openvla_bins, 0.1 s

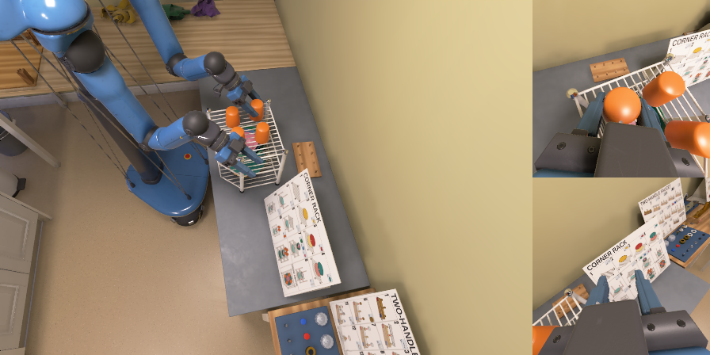R -37 -33 893, 76 55 35, -40 81 -43, 44. L -36 -267 1077, 62 53 58, -32 84 -43, 52. Base. Camera 1997, 7 -44 -90

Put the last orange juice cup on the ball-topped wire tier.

128 128 128 128 128 128 119 128 130 132 128 128 128 114 128 128 128
